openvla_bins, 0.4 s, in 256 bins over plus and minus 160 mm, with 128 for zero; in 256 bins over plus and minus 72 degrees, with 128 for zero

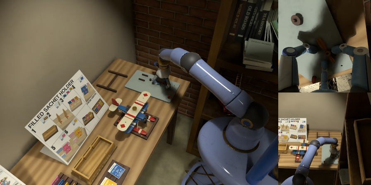R 161 -56 1481, 5 68 73, 100 -6 -2, 41, tips 0 -28 133, 25 14 132, -25 14 132. Base. Camera 1075, -5 -67 -74

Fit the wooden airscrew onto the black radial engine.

128 128 128 128 128 128 51 128 132 128 124 126 128 132 126 128 128 128 128
